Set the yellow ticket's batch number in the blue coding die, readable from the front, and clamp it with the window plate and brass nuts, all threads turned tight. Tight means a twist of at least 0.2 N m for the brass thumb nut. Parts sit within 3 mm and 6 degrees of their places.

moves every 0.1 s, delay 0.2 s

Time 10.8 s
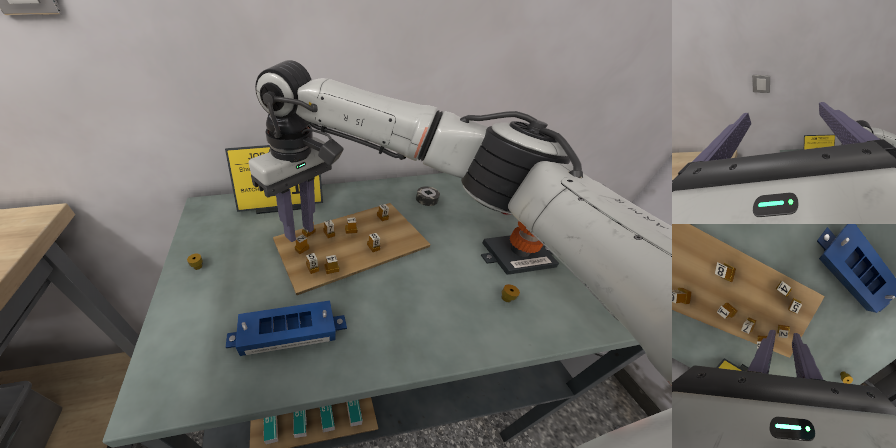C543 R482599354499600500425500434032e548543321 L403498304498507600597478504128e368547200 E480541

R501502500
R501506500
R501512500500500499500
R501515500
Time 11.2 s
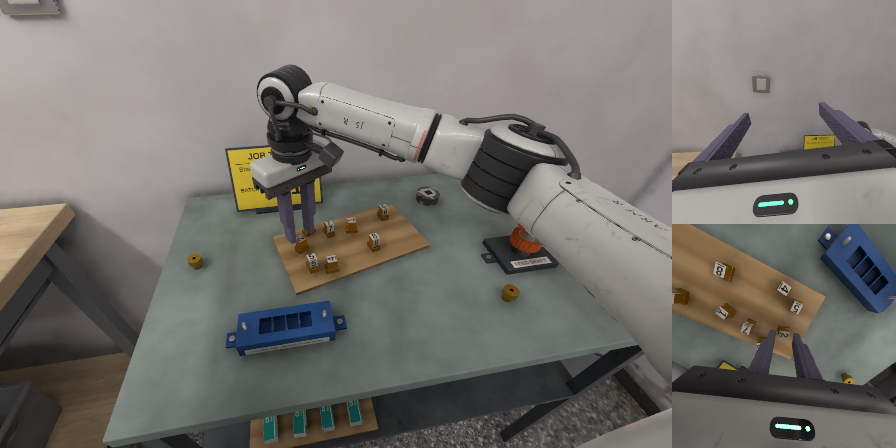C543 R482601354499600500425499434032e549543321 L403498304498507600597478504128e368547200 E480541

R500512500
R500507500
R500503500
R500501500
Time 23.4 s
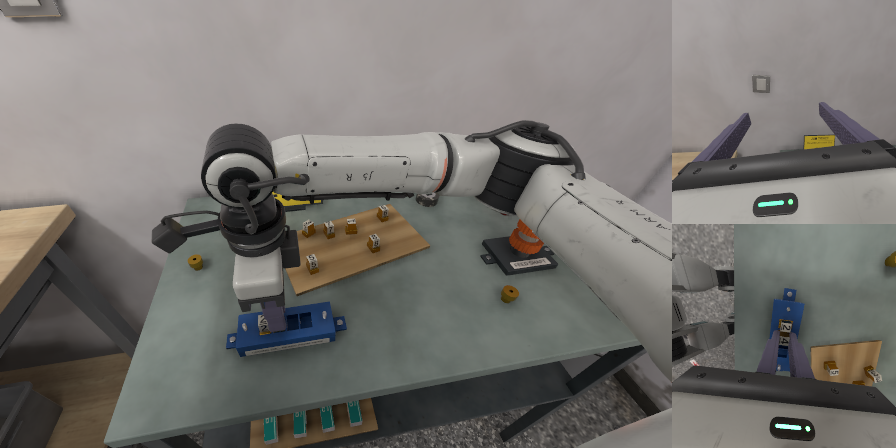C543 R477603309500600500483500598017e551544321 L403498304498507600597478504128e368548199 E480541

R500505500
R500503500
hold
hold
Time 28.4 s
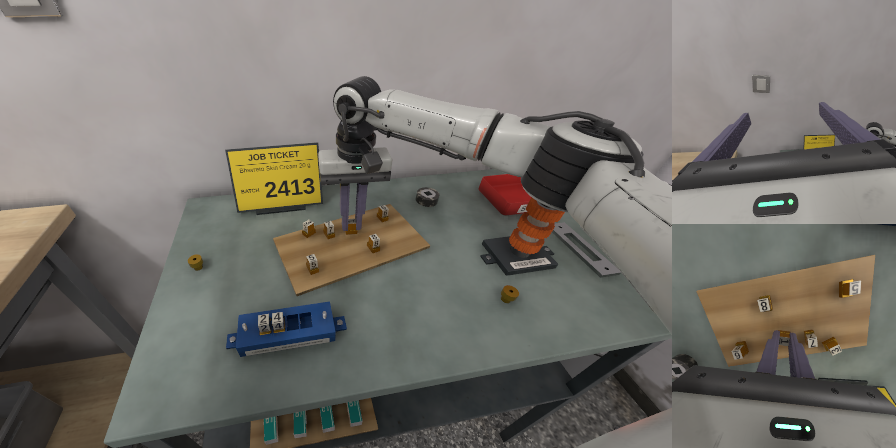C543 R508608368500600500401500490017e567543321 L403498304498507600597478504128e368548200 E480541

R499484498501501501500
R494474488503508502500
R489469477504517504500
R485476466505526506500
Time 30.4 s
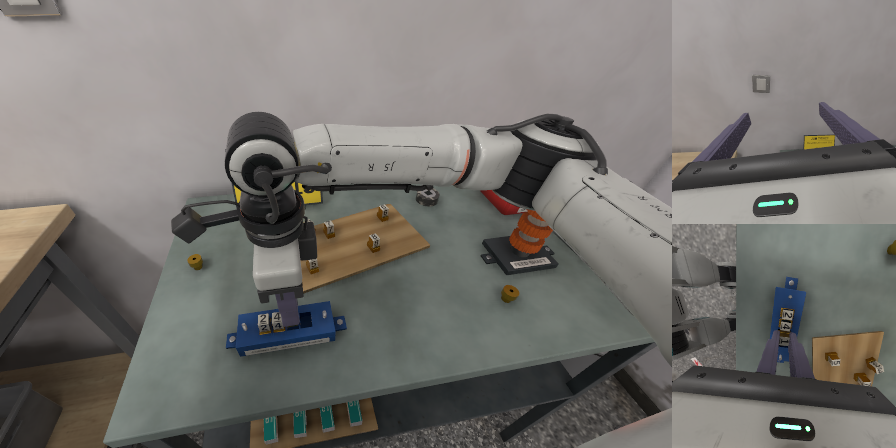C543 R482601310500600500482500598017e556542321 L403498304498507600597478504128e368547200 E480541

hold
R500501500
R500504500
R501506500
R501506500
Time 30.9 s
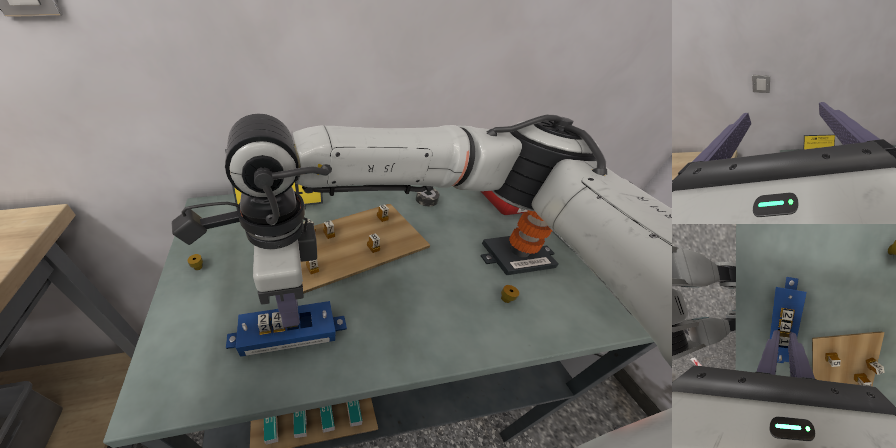C543 R482601310500600500482500598017e556542321 L403498304498507600597478504128e368547200 E480541

R500506500
R500506500
R500505500
R500504500
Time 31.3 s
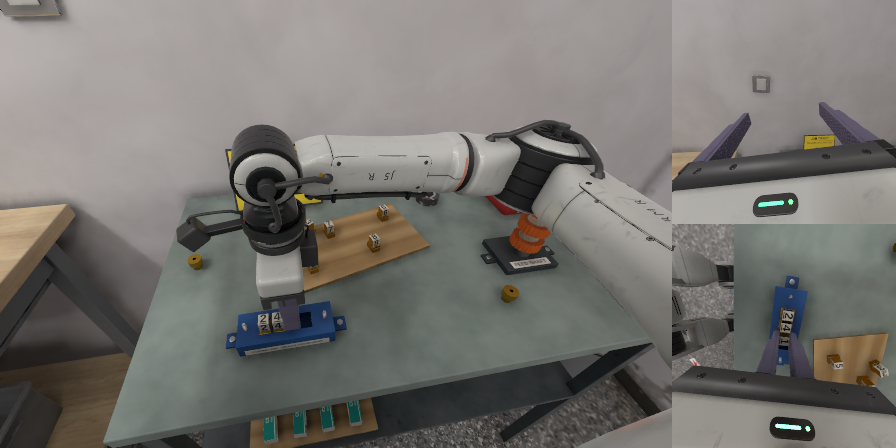C543 R483604310500600500482500598017e556544321 L403498304498507600597478504128e368547200 E480541

hold
hold
R500501500500500500515
hold
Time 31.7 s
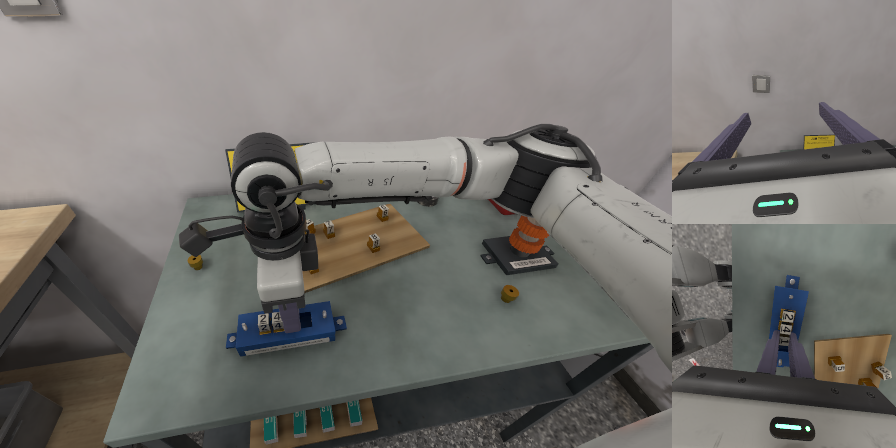C543 R482605310500600500482500598017e556545321 L403498304498507600597478504128e368547200 E480541

hold
hold
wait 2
R500496500
R500489500
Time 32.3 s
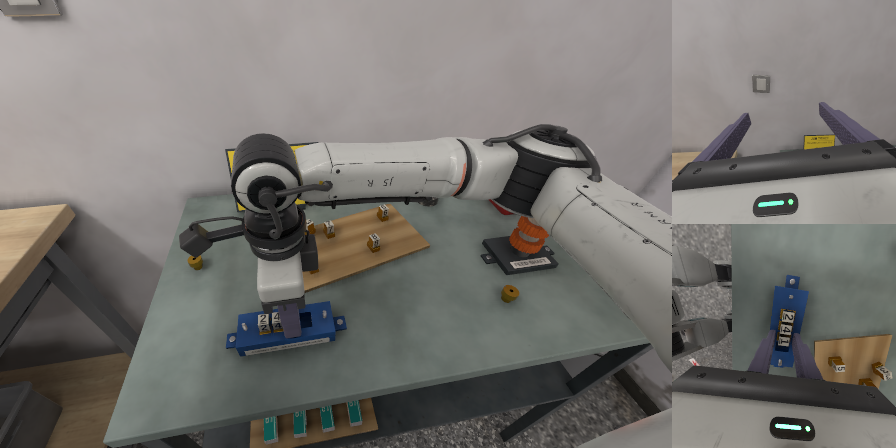C543 R482606310500600500482500598032e556545321 L403498304498507600597478504128e368547200 E480541

R500481505502503501500
R500475514503507503500
R501476522504511504500
R502485528506514506500
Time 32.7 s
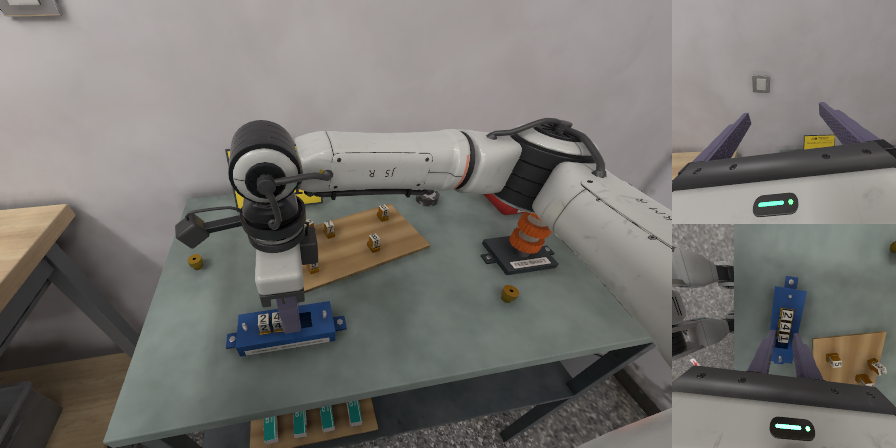C543 R483602310500600500483500599032e557542321 L403498304498507600597478504128e368547200 E480541

R502493532506515507500
R501497533506515507500
R501499533505516508500
R502499533504516508500
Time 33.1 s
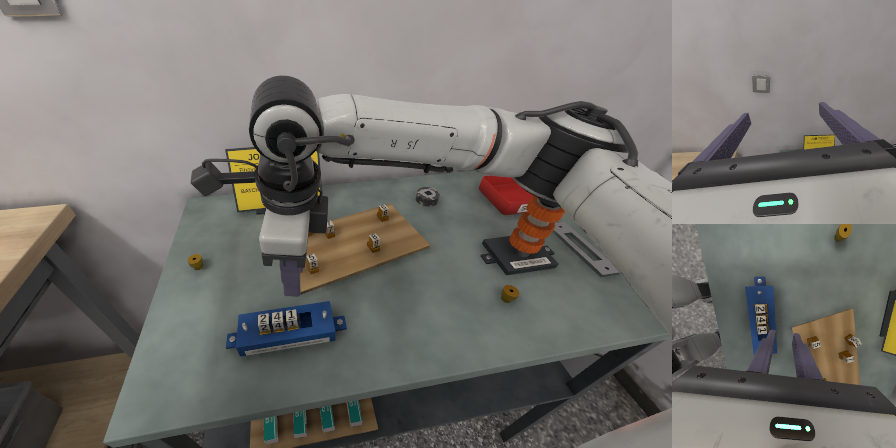C543 R483594322492599509504491599032e563539321 L403498304498507600597478504128e368547200 E480541

R502499534503516508500
R501498534503516508500
R501498535502516508500
R502498535500516508500
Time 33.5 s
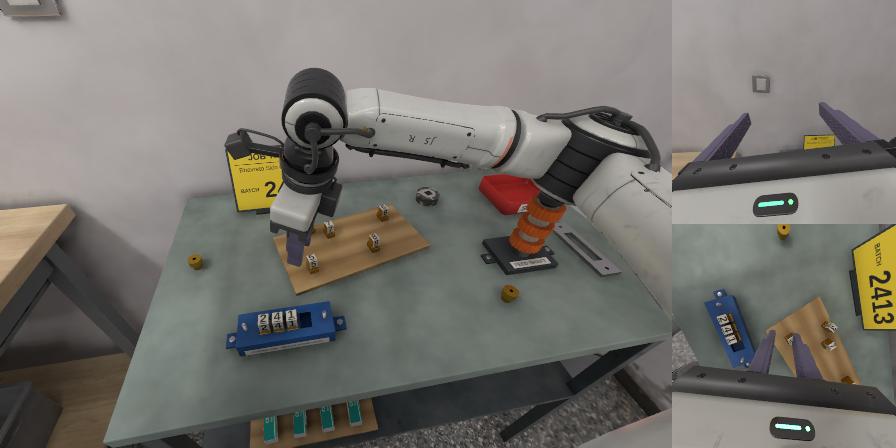C543 R484593337484597518530487595032e569541321 L403498304498507600597478504128e367547200 E480541

R502500536499516508500
R502501536499517508500
R501504533499515507500
R501510529498513506500
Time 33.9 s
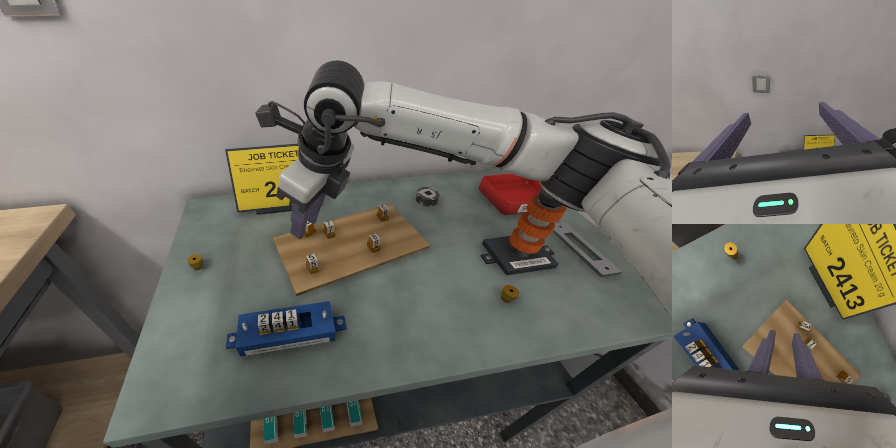C543 R485593353477594524554492584032e572542320 L403498304498507600597478504128e368547200 E480541

R501513521499509505500
R500513510500505503500
R500509503
R500504500
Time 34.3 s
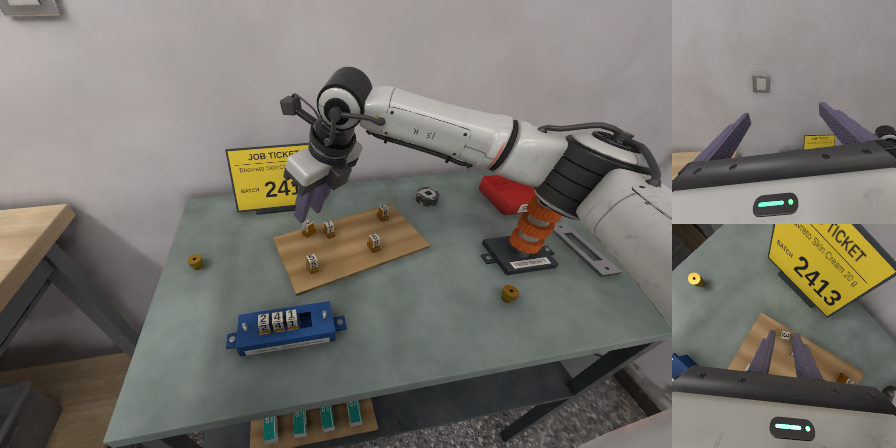C543 R485597365474593526570500572032e571545320 L403498304498507600597478504128e368547200 E480541

hold
hold
hold
R500504500
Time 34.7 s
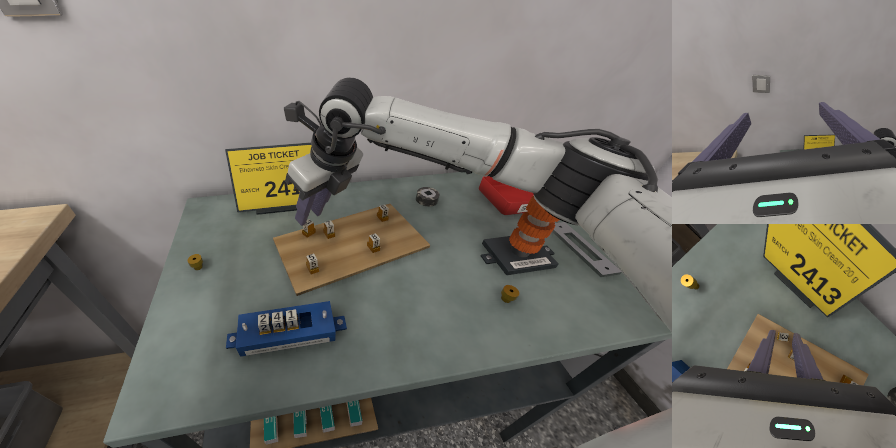C543 R485599366473593527571500571032e572547320 L403498304498507600597478504128e368547200 E480541

R500508500
R500513500500501500500
R500516500
R500513500
R500508500
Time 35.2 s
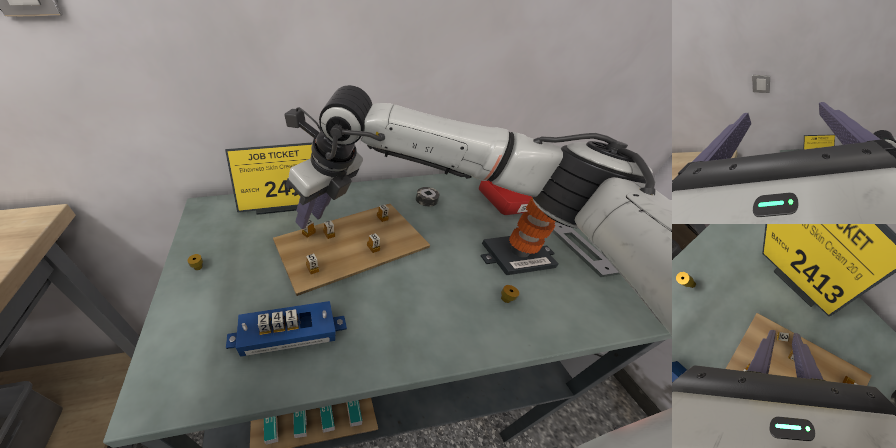C543 R485601366473593527571500571032e572548319 L403498304498507600597478504128e368547200 E480541

R500504500
hold
hold
hold
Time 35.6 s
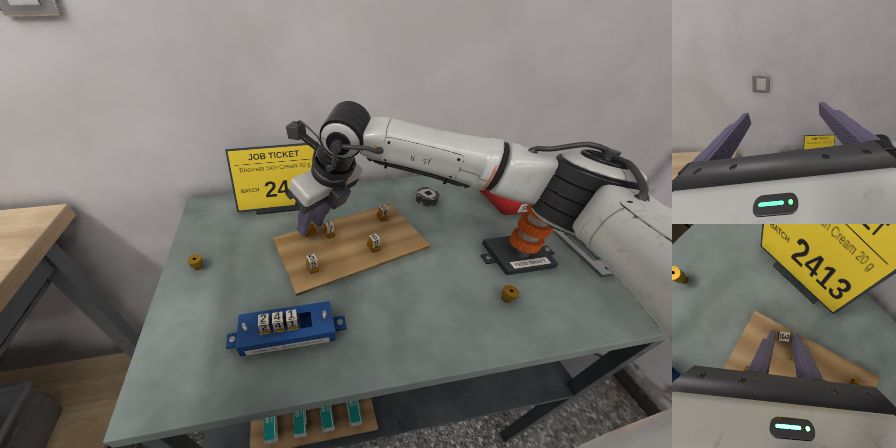C543 R485606366473593527571500570032e572550319 L403498304498507600597478504128e368547200 E480541

R500500500500500500468
hold
hold
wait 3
R500496500
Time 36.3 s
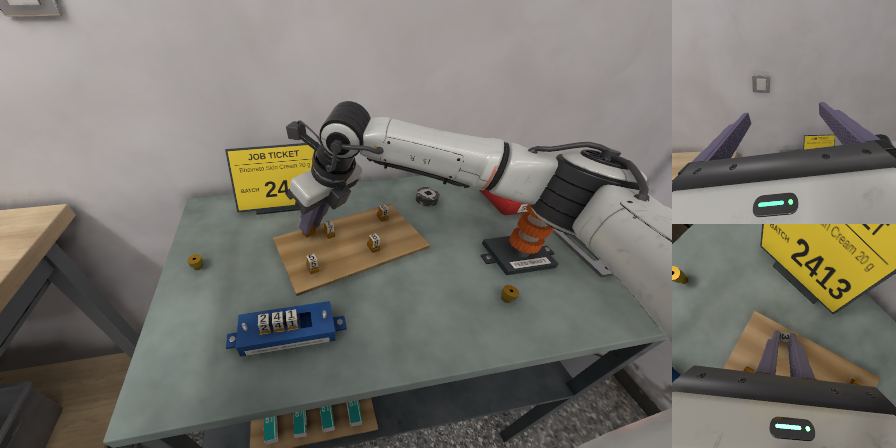C543 R485606366473593527571500570017e572550319 L403498304498507600597478504128e368547200 E480541

R500489499
R500479494500497499500
R501470484500492498500
R501471474501487497500
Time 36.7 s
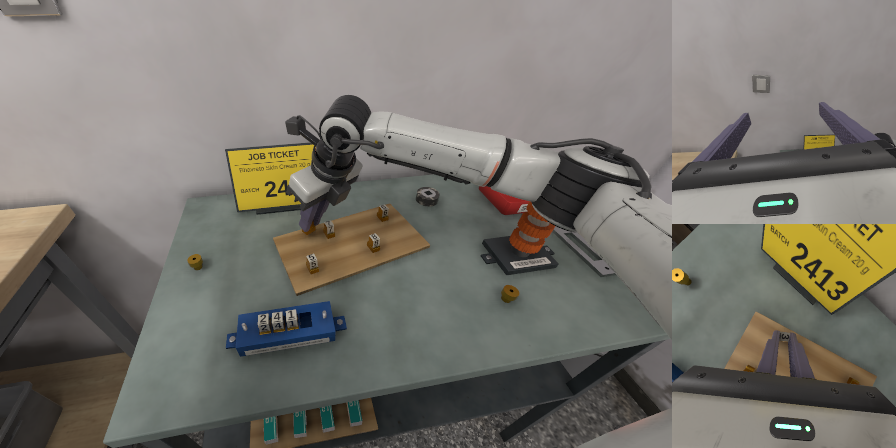C543 R485604366473593527571500570017e572549319 L403498304498507600597478504128e368547200 E480541

R502482467501484496500
R502492464500482496500
R502497462499482497500
R502499463499482498500
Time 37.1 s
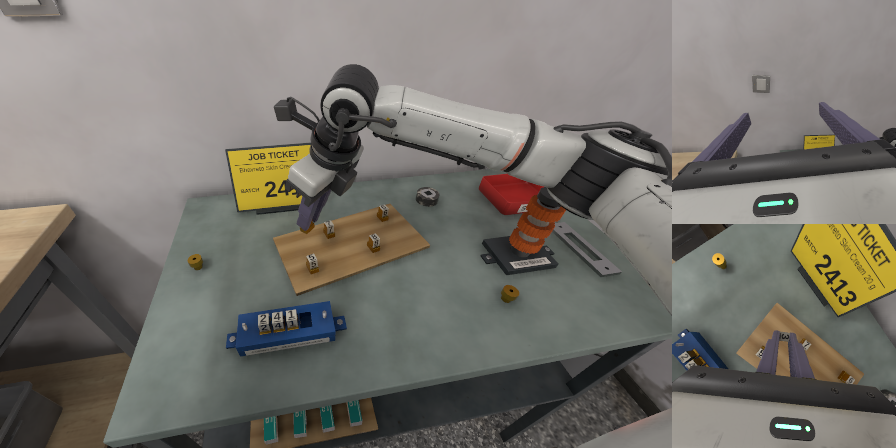C543 R486593354473594522555496584017e575544319 L403498304498507600597478504128e368547200 E480541

R502499463499481499500e511499497
R502499463499481499500e511499497
R502500464498482500500e510501497
R502500464497482501500e510503497
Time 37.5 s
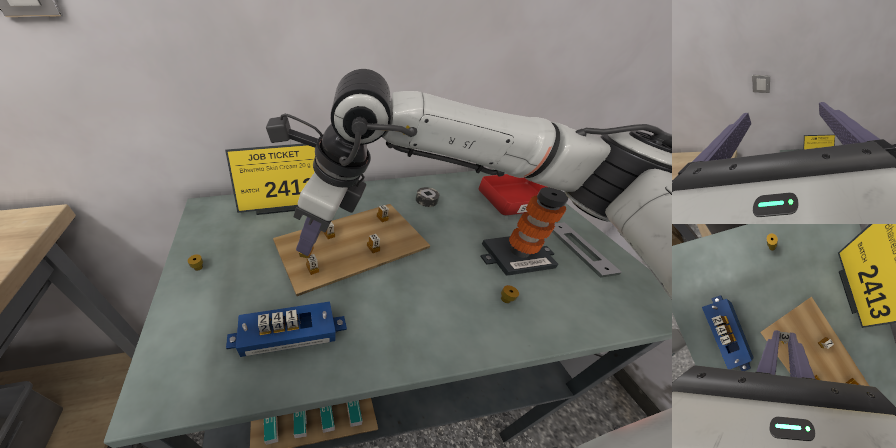C543 R487593339471594515532495595017e579544318 L403498304498507600597478504128e368548199 E480541

R502500464497482502500e508502497
R501502465498482503500
R502506465498482503500
R501511472498485503500
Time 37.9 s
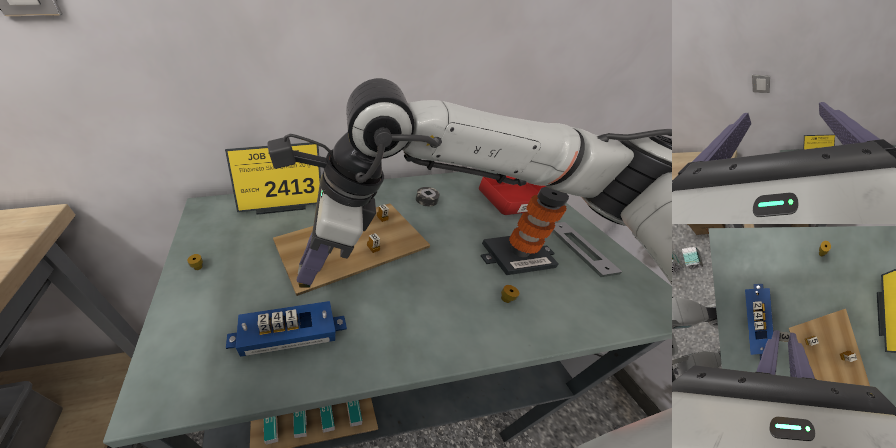C543 R488593321466594502501498600017e583545317 L403498304498507600597478504128e368547200 E480541

R501515484499492502500
R500514493499497501500
R500509499500499500500
hold
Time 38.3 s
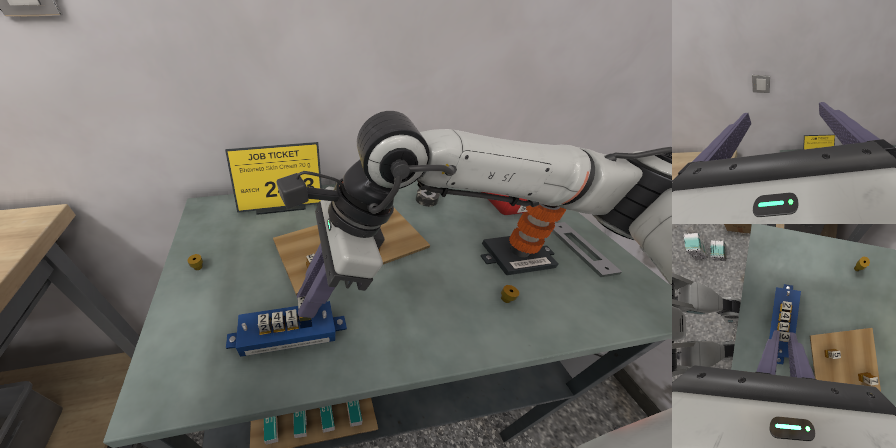C543 R488597311463593494484500599017e587548315 L403498304498507600597478503128e368547200 E480541

R500501500
hold
hold
hold
R500502500
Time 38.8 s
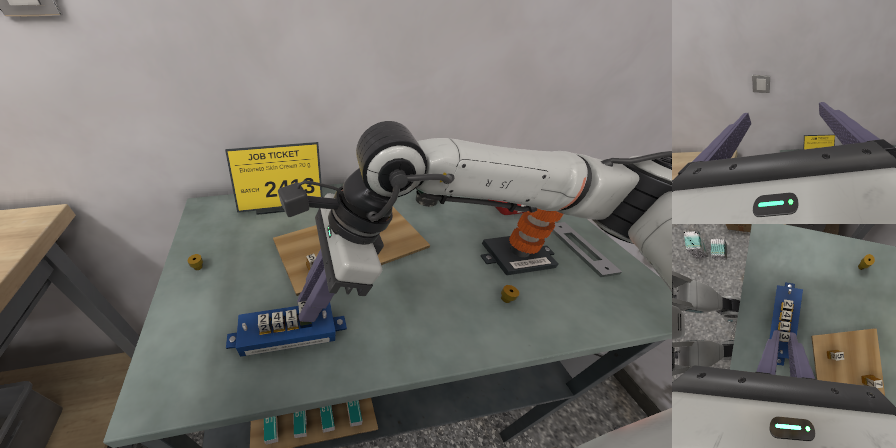C543 R488600311463593494483500598017e587550315 L403498304498507600597478504128e368547200 E480541

R500504500
R501505500
R501506500
R500507500
R500507500
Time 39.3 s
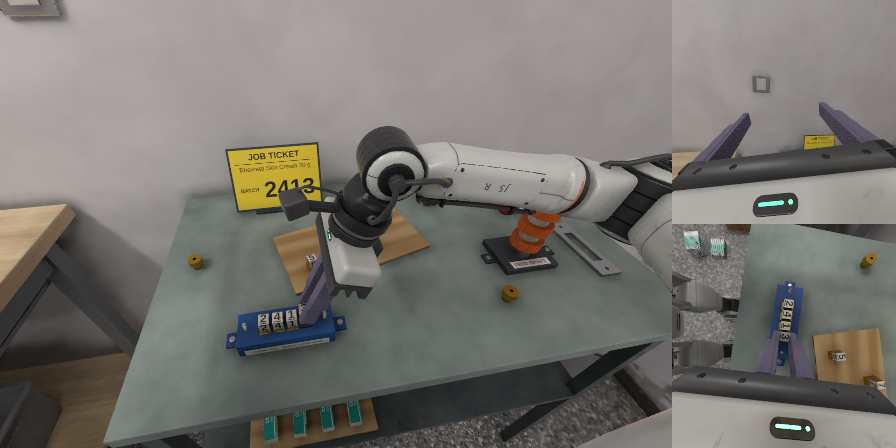C543 R488601311463593494483500598017e587550315 L403498304498507600597478504128e368547200 E480541

R500505500
R500503500
hold
hold
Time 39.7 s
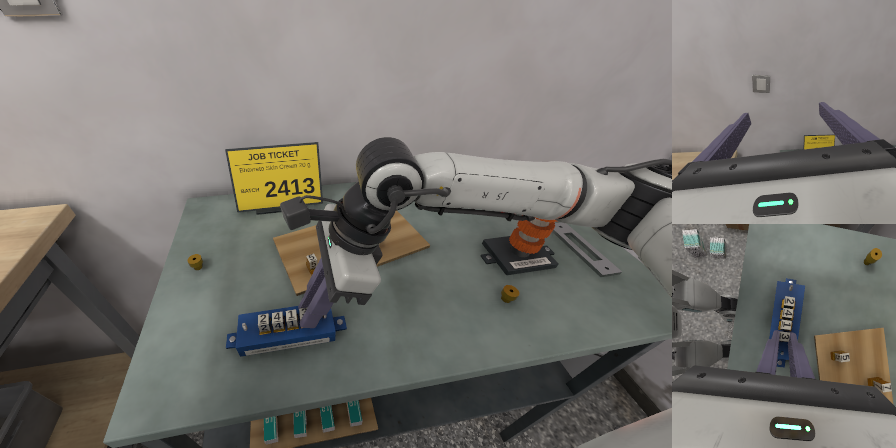C543 R488604311463593494483500598017e587552314 L403498304498507600597478504128e368547200 E480541

R500501500500500500540
R500501500500500500540
R500501500500500500540
R500501500500500500531
hold
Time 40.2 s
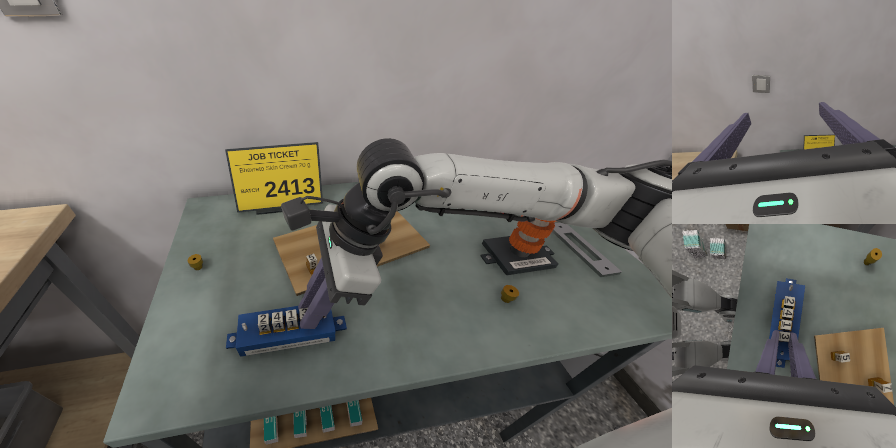C543 R488604311463593494483500598029e588552314 L403498304498507600597478504128e368547200 E480541

hold
R500498501
R500493501
R502486500500501499500
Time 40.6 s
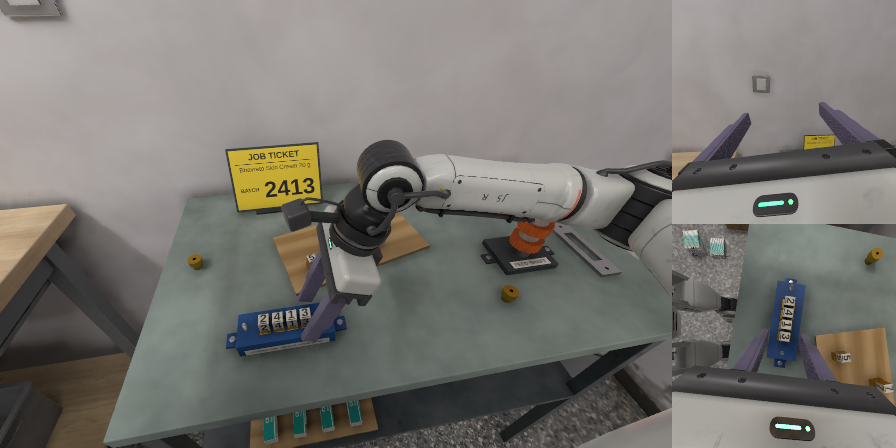C543 R488605311463593493483500598057e588552314 L403498304498507600597478504128e368547200 E480541

R513479501500504498500
R526476504499507497500
R539483507499511496500
R548493509499514496500
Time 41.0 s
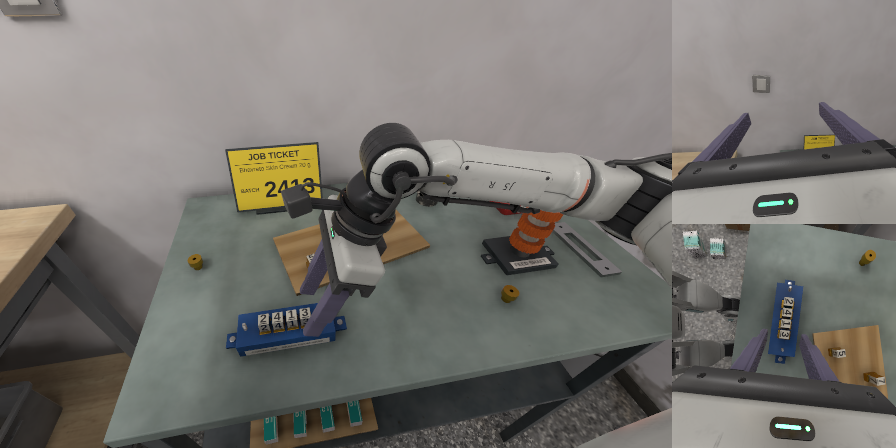C543 R491599311464593495485500599060e589549314 L403498304498507600597478504128e368547200 E480541

R551499509499515495500
R552501508499516495500
R552502509499516495500
R552503509500516496500
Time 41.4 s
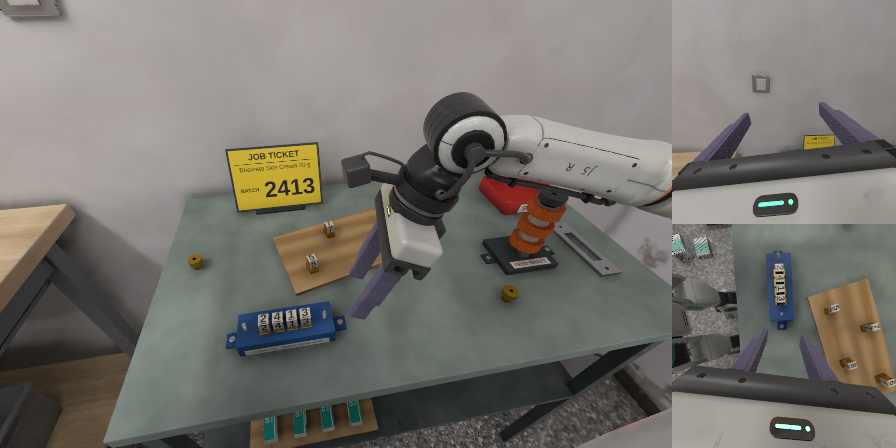C543 R510594315469595500505502600060e604545306 L403498304498507600597478503128e367547200 E480541

R551503509500515496500
R551502509500515496500
R551502509501516496500
R552502509501516496500
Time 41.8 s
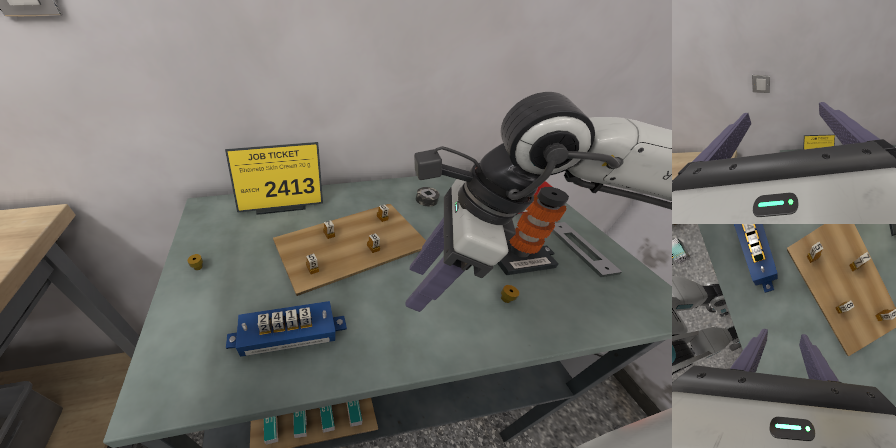C543 R533595319475597507530501595060e620542290 L403498304498507600597478503128e368547200 E480541

R552502509501516497500
R552502510502516497500
R552502509502516497500e512492463
R551502509502516498500e509494464
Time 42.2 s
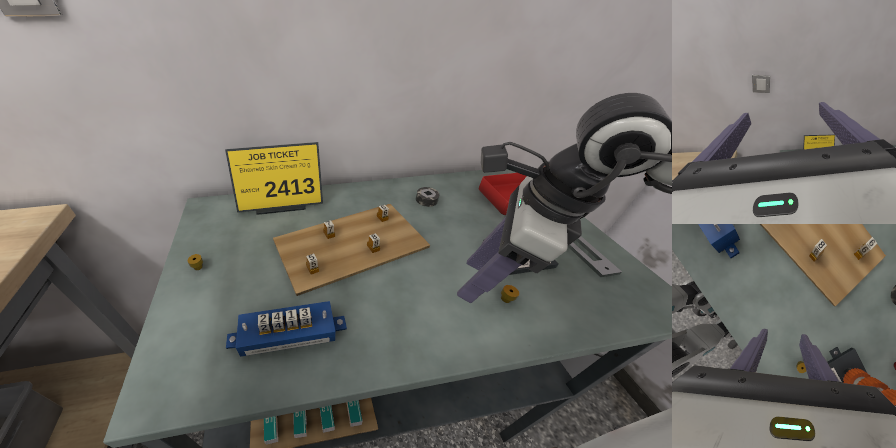C543 R556596323482598513552498585060e630537272 L403498304498507600597478503128e368547200 E480541

R551502510502516498500e507494467
R551503511502516498500e504494473
R551502514503516499500e502494477
R549502517504516500500e501496482
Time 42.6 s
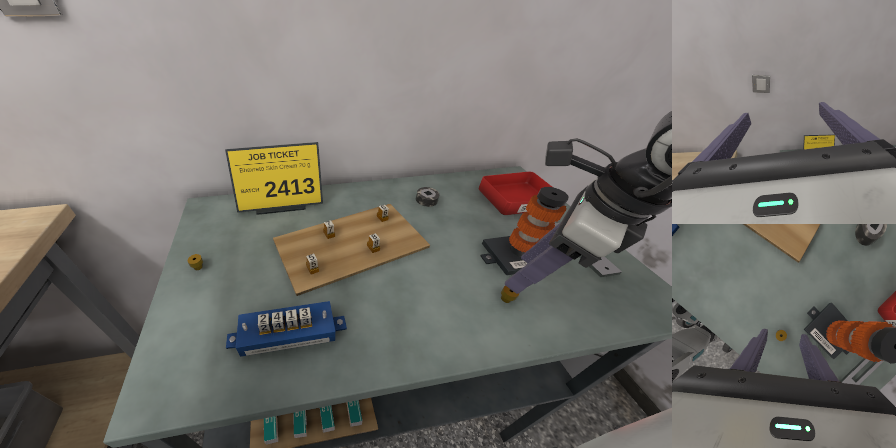C543 R576597326488597519569494572060e634533256 L403498304498507600597478503128e368547200 E480541

R547502521504515501500e500499491
R545502525504515502500e500501498
R543502529503515503500e500502505
R540502533503514504500e500503511
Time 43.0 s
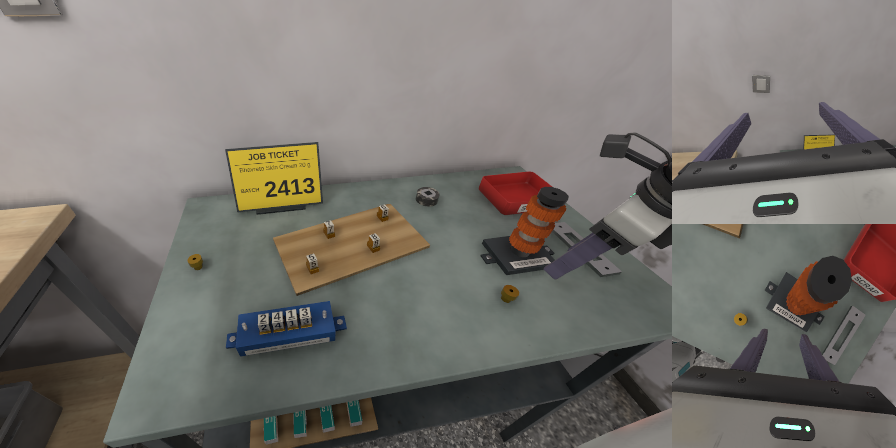C543 R599598333494597525585491553060e635532248 L403498304498507600597478504128e368547200 E480541

R537504535503513504500e499506516
R534505535504513505500
R529510530503511504500
R523514524502508503500
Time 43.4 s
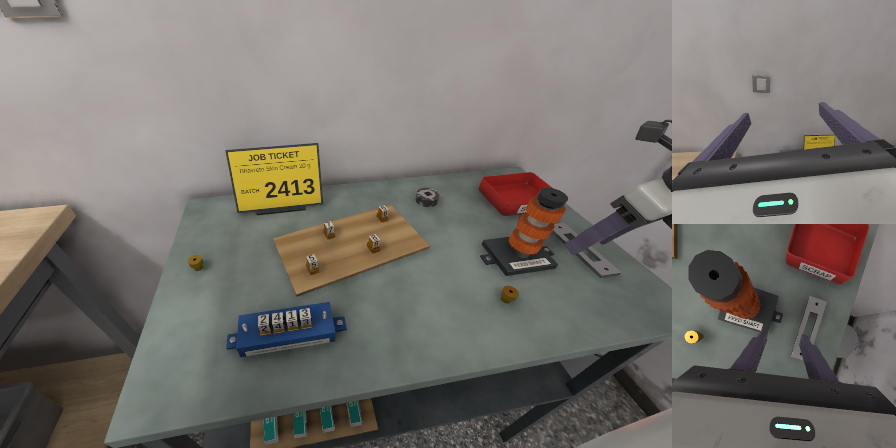C543 R619599348494595532595496530060e635534253 L403499304498507600597478504128e368548199 E480541

R513515514502505502500
R504512505
R500506501
hold
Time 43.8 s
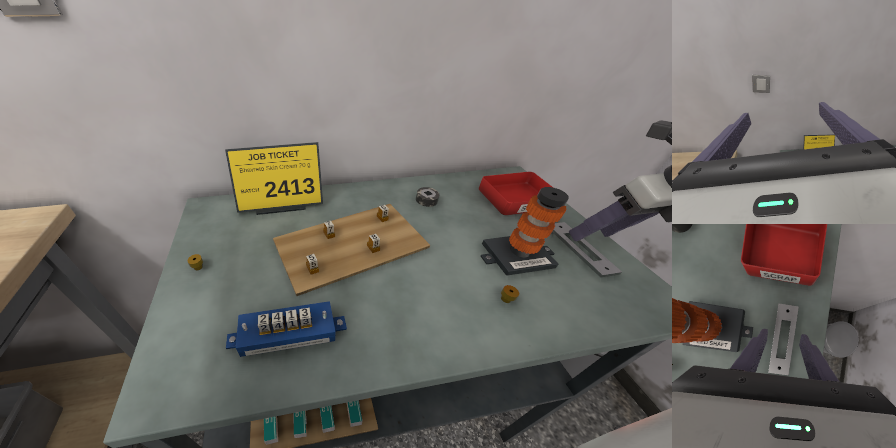C543 R630605358493593535598501517060e634535260 L403498304498507600597478504128e368547199 E480541

hold
hold
R500503500
R500506500
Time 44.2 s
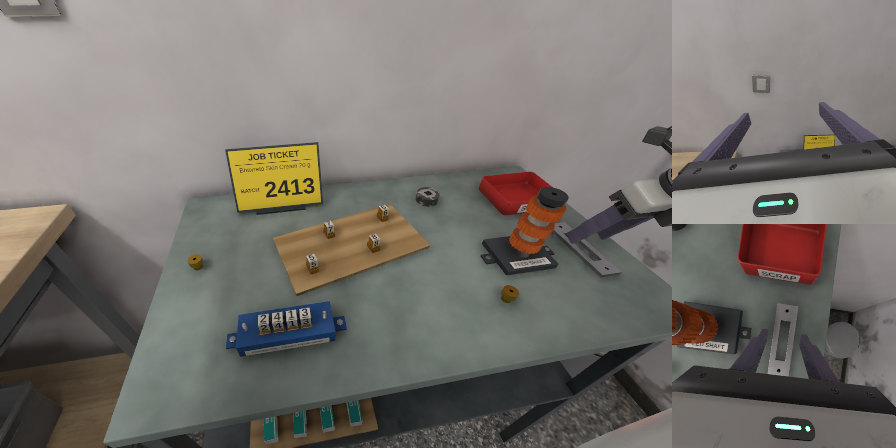C543 R630606359494593536599500517060e634535260 L403498304498507600597478504128e368547200 E480541

R500510500
R500513499
R500511499
R500507499
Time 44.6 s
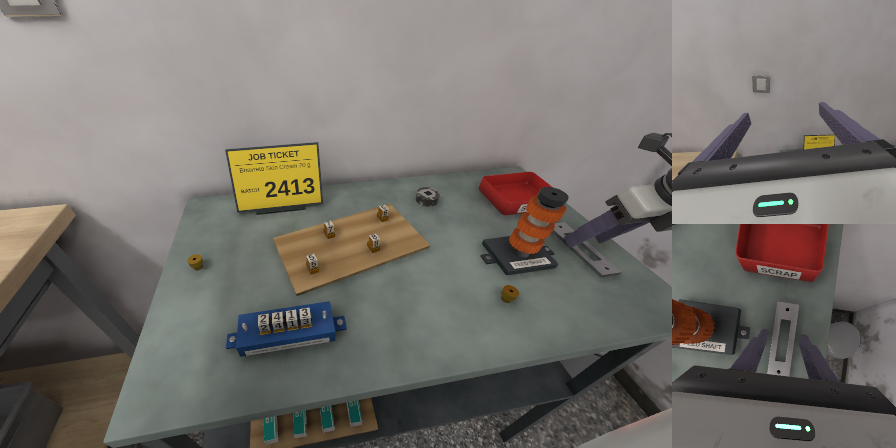C543 R630610358494593536599500517060e634535260 L403498304498507600597478504128e368547200 E480541

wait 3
R500500500500500500460
R500500500500500500460
R500500500500500500460
hold
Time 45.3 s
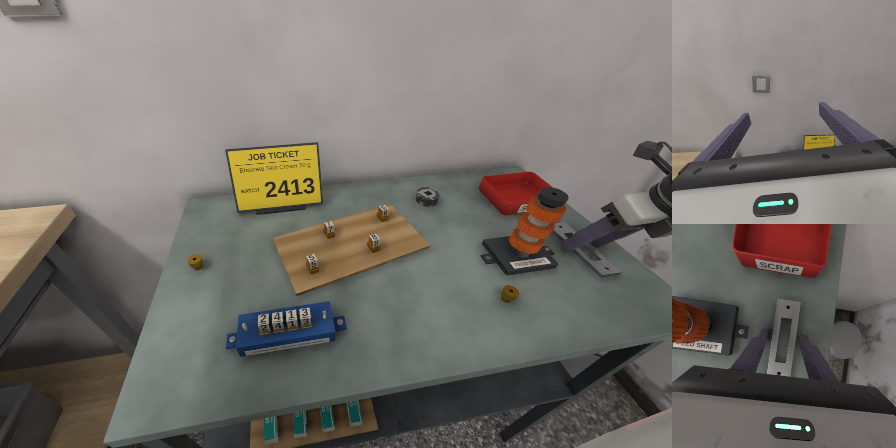C543 R630612358494593536599500517060e634535260 L403498304498507600597478504128e368547200 E480541

R500500500500500500460
R500500500500500500490
R500496500500500500490
R500489500500500500490
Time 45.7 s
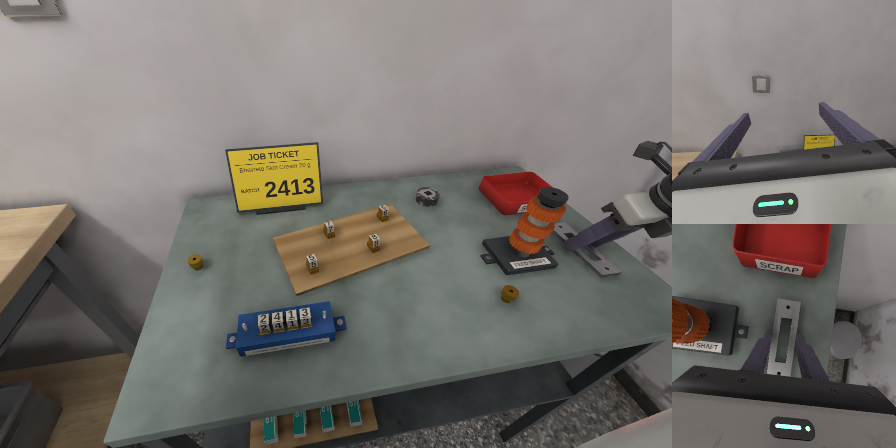C543 R630612358494593536599500517043e634535260 L403498304498507600597478504128e368547200 E480541

R497478495500499500500
R491468485500497500500
R484467474500494500500
R479475463500491500500e503495467
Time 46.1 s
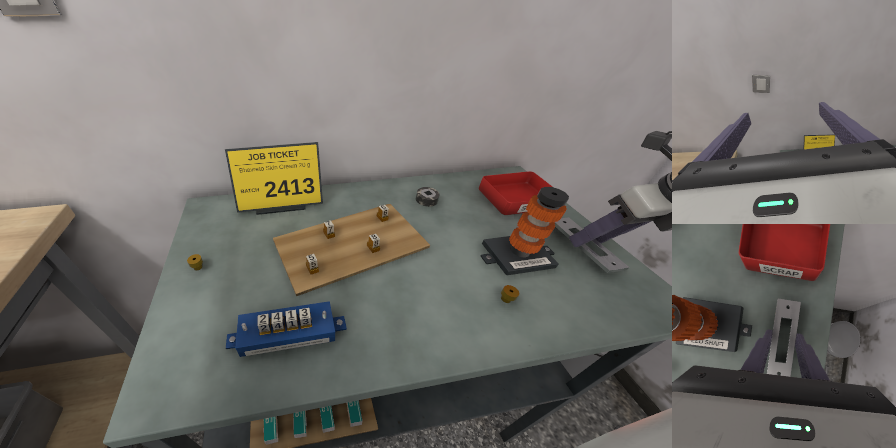C543 R629608357493593535598500518043e634535259 L403498304498507600597478504128e367547199 E480541

R475486456500489500500e502497461
R473493453499488500500
R470497455499488501500
R467499457499487501500
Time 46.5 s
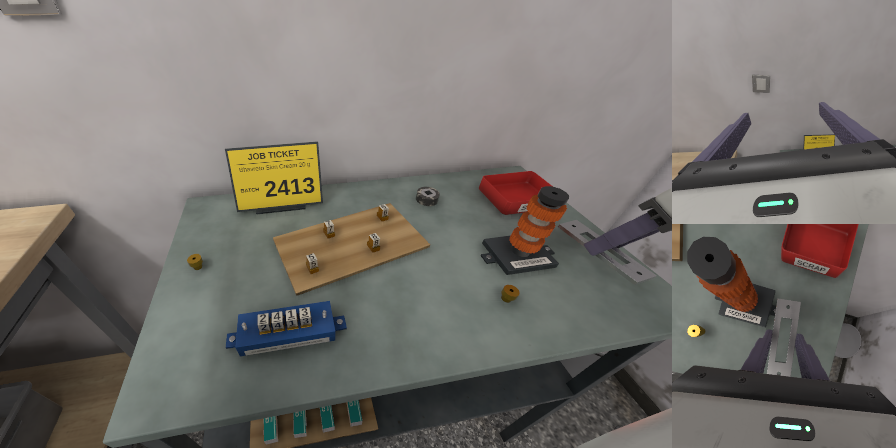C543 R619597340489593535595499532043e635532244 L403498304498507600597478504128e367548200 E480541

R462498462499486500500e496499472
R456498467499485499500e497502482
R452498475499485499500
R449498483498485500500
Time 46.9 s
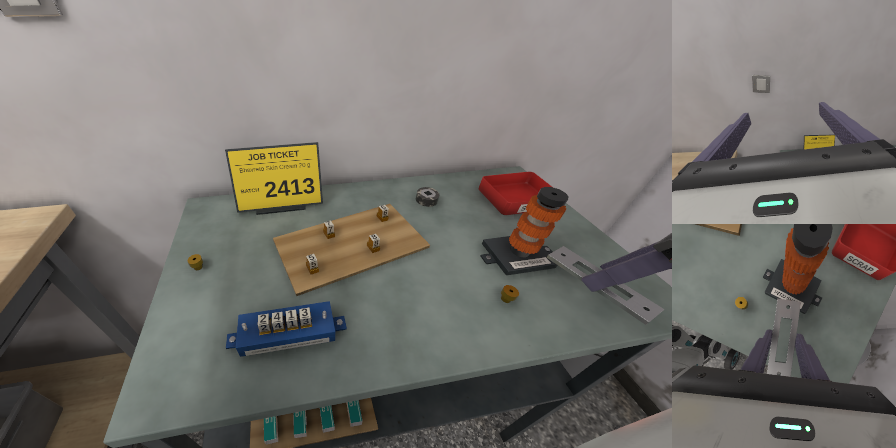C543 R607596324484594531588499547043e634530229 L403498304498507600597478504128e367547200 E480541

R447499489498485500500
R446499494498485499500e506505533
R446498496499485499500
R446497497499485500500
